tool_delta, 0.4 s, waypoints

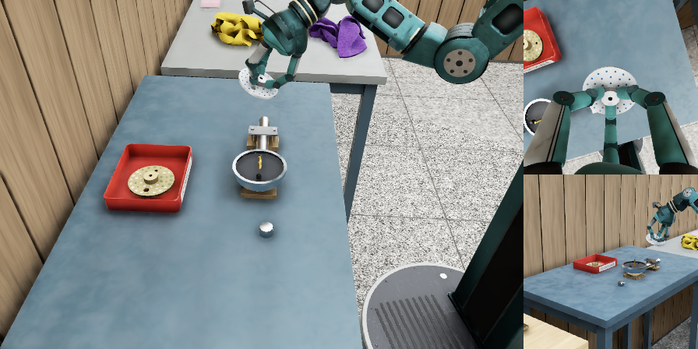R 10 463 860, -39 91 13, 74 23 63, 21, tips 0 -19 151, 16 9 151, -16 9 151. Base. Camera 606, 1 65 76, 100 -2 0

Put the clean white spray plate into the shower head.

R501498504500500500486t500517491i481487489m519487489 B501500499
